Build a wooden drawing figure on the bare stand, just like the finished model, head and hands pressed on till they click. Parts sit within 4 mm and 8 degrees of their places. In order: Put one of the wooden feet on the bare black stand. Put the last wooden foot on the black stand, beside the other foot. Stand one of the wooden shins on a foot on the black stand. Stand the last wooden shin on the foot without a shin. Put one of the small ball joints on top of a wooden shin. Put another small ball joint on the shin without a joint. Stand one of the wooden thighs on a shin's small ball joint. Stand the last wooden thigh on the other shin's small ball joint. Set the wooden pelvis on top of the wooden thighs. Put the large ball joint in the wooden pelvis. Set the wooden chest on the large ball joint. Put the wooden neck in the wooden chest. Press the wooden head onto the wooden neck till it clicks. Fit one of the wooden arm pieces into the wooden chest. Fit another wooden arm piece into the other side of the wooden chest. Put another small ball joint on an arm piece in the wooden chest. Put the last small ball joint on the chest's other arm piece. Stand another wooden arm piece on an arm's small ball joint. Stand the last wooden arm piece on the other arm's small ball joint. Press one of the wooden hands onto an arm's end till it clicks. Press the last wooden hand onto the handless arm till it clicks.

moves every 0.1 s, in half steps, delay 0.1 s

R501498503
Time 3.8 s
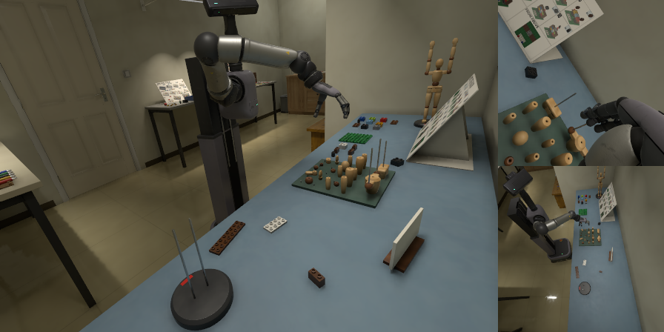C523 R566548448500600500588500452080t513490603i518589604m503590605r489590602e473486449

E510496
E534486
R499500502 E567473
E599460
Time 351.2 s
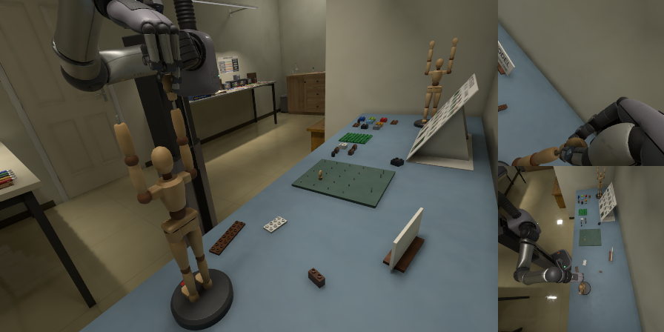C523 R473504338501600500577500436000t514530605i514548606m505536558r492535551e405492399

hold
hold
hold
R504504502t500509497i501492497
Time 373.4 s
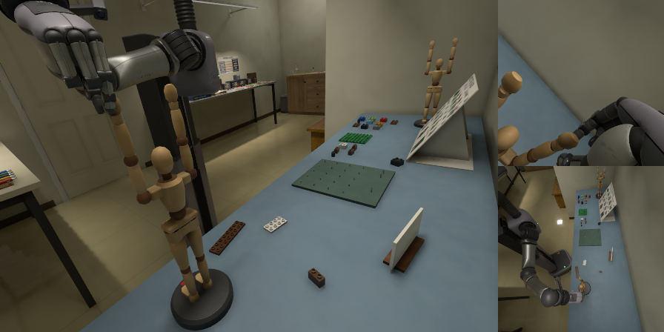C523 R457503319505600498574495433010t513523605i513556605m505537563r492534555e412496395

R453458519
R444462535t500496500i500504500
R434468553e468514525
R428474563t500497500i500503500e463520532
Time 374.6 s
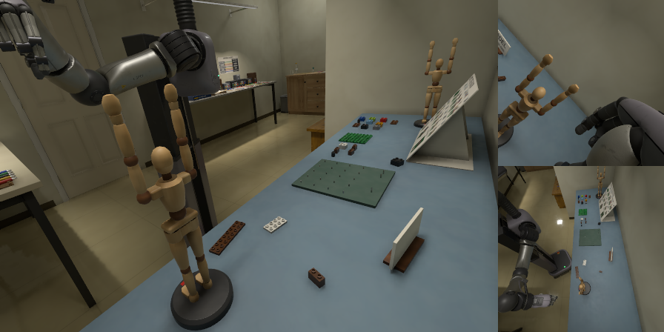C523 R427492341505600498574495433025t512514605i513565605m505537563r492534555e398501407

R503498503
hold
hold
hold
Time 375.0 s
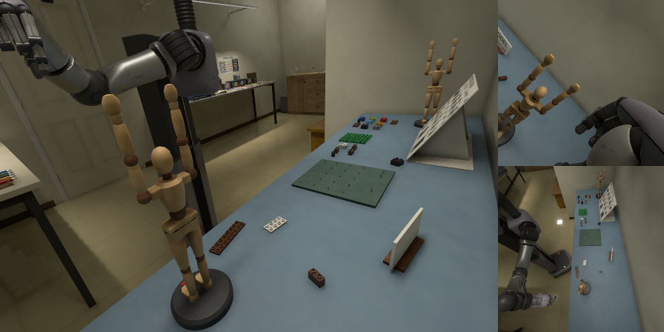C523 R427492341505600498574495433025t512514605i513566605m505537563r492534555e398501407

hold
hold
hold
hold
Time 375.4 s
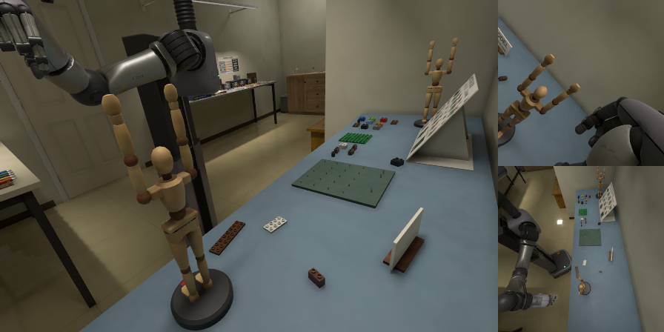C523 R427492341505600498574495433025t512514605i513566605m505537563r492534555e398501407

done
